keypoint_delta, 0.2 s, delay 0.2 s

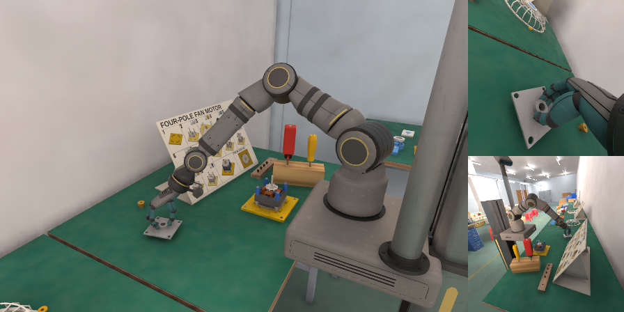R -202 547 757, 0 100 0, -96 0 -28, 21, tips 13 23 104, 20 57 105, 6 57 104. Base. Camera 577, 0 40 92, 100 -1 0

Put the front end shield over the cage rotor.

R576450534486499494513499505t501508498i499496499m500497500 B500500500
